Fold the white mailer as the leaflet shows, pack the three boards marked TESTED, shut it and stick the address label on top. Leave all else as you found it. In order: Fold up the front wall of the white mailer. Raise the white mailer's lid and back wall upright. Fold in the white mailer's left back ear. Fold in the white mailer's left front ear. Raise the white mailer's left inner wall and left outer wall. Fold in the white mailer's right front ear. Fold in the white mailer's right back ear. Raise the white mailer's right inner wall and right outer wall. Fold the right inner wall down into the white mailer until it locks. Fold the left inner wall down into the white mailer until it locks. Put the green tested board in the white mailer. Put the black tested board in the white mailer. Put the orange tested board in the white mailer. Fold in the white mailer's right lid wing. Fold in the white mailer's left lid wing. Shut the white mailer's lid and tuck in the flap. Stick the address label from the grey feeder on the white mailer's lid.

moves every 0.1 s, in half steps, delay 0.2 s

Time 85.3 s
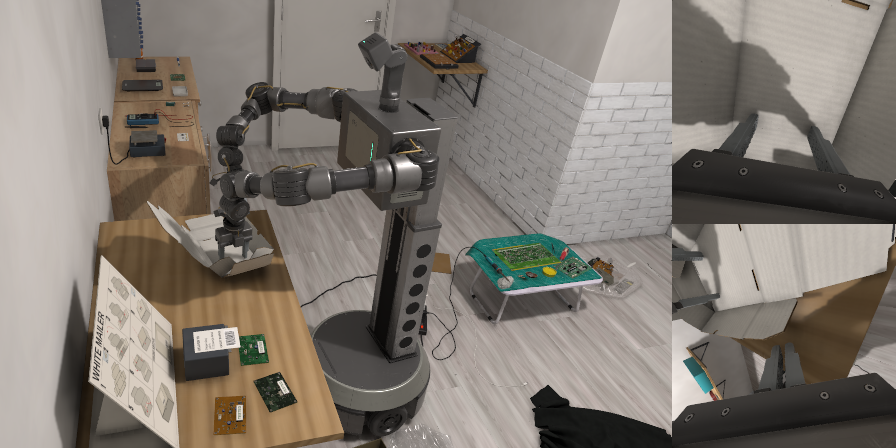C532 R435779689534577446458564565000e437700779 L434785629495600507585500553069e481691591

hold
R498500500
hold
hold
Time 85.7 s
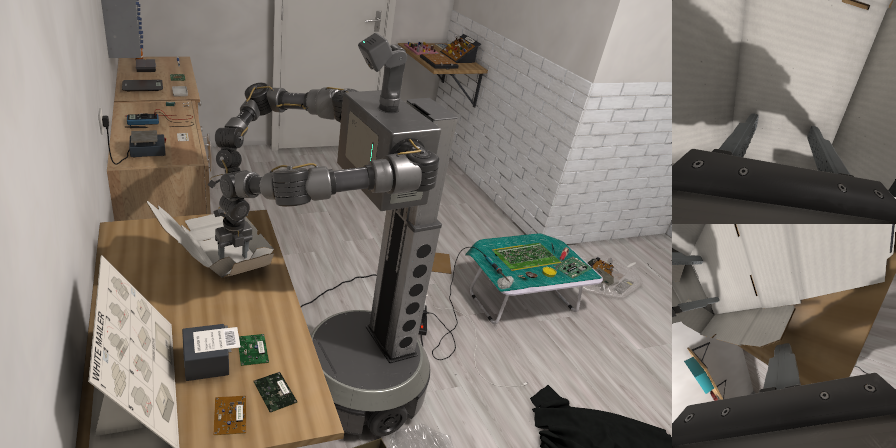C532 R434779689534577445459564565000e436700778 L434785629496600507585500553069e481691591

R494502497
hold
hold
hold
R478506486
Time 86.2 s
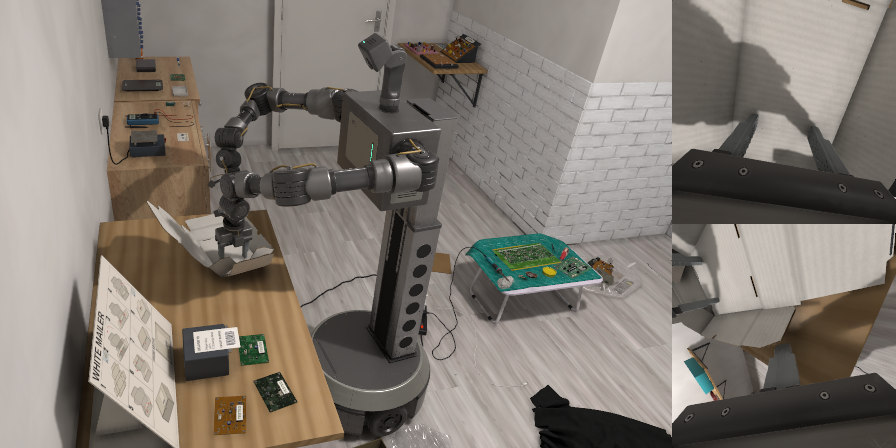C532 R434779689534577446459564565000e436700778 L434785629496600507585500553069e481691591

R458508472
R447502464
R449494467 L500520500
R452494463
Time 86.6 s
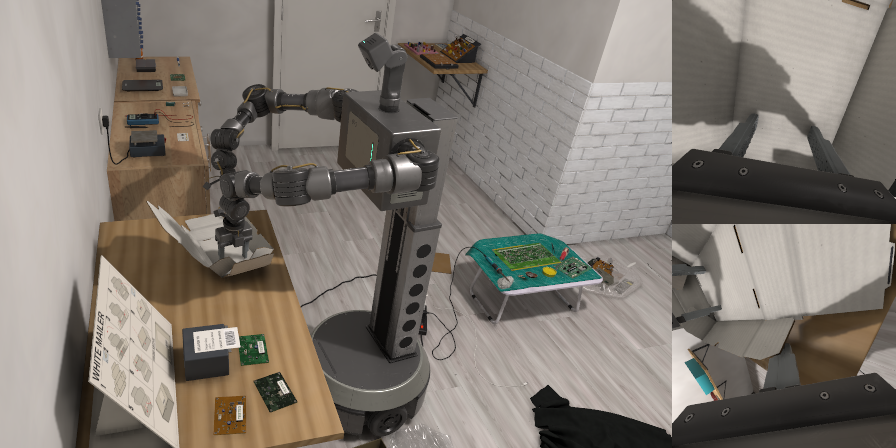C532 R429780685534577445459564564000e434700774 L434785629496600507585500553069e481691591

R457494458
R464494449
R473494444
R490496441
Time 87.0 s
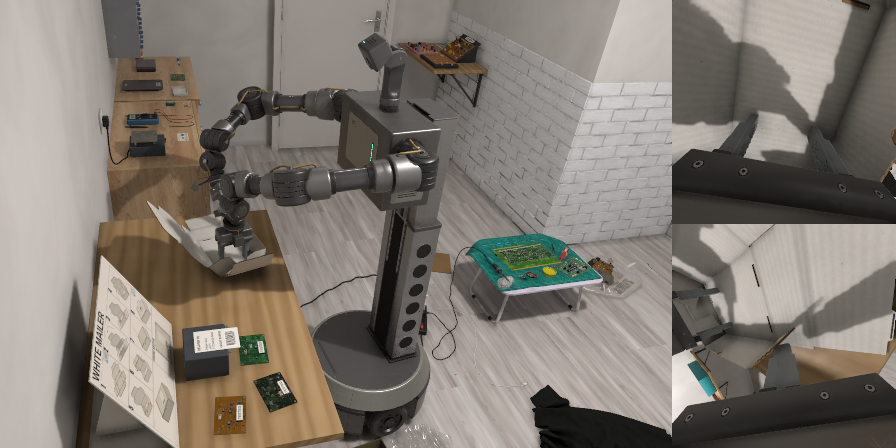C532 R421778678534577446459564565000e431699765 L434785629496600507585500553069e481691591

R504498444
R521498449
R530496457
R537496466
